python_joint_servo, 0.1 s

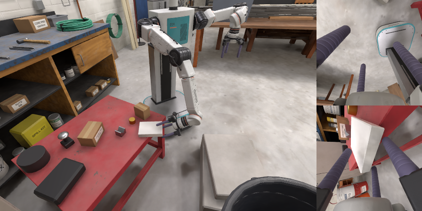R joints 79 -11 -8 54 -13 -94 35, 517 -367 12, -43 -80 -42, -67 59 -45, 86. L joints 146 82 41 141 64 108 -159, 378 302 356, 0 0 -100, 0 -100 0, 116. Torso joints 599. Camera 1198 -710 804, -72 35 -61, 46 89 -4
right.servo_j([1.374, -0.184, -0.146, 0.941, -0.230, -1.635, 0.612])
right.gripper.move(0.086)
left.servo_j([2.548, 1.438, 0.714, 2.467, 1.121, 1.892, -2.772])
left.gripper.move(0.116)
torso.move(0.599)

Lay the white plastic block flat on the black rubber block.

right.servo_j([1.367, -0.172, -0.156, 0.959, -0.252, -1.599, 0.605])
right.gripper.move(0.079)
left.servo_j([2.548, 1.439, 0.713, 2.467, 1.121, 1.892, -2.772])
